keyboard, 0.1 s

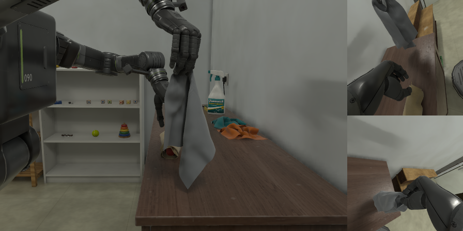R 25 15 662, 0 100 0, 73 0 -68, 0, tips 15 42 125, 21 54 126, 3 50 125, -13 47 122, -28 49 109. L -23 190 867, 0 100 0, -61 0 79, 24, tips 15 -27 124, 21 -66 125, 4 -66 125, -12 -67 121, -28 -69 109. Base. Camera 1108, 0 18 98, 100 -1 0

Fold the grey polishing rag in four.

L> x1
